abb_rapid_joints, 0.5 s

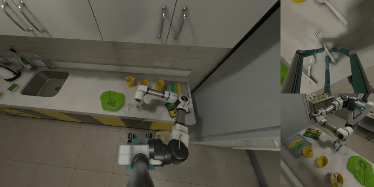R joints 75 27 -81 105 -112 95 54, 462 0 17, 13 -2 -99, -92 -38 -11, 26, tips 0 -19 200, 17 10 199, -17 10 200. Torso joints 377. Base. Camera 64 -6 1004, 48 0 -88, 0 -100 0
MoveAbsJ [74.9,26.6,-80.6,105.3,-111.6,94.9,54.0], vmax, fine, tool0;
g_MoveTo 26.0;
Set_thumb [0.0,-19.3,199.5];
Set_index [16.7,9.9,199.4];
Set_middle [-16.6,10.0,199.6];
Set_torso [377.0];
Set_base [0.0,0.0,0.0];

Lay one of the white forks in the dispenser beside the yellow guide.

MoveAbsJ [74.6,26.8,-80.7,105.3,-111.9,94.6,54.0], vmax, fine, tool0;
g_MoveTo 16.0;
Set_thumb [0.0,-14.3,199.5];
Set_index [12.7,6.9,199.4];
Set_middle [-12.2,6.9,199.3];
Set_base [0.0,-0.2,0.0];
